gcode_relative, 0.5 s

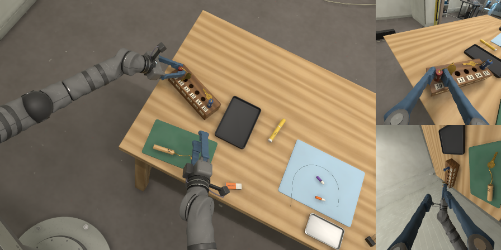R 675 -121 231, 72 60 -35, -41 -5 -91, 36. L 879 167 79, 76 -35 -55, -42 -91 0, 16. Camera 270 -279 1286, 36 19 -91, 72 -68 14

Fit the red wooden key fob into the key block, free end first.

T2 G91 G1 X0.2 Y-0.1 Z0.7 A0.0 B0.0 C0.0 S0.0
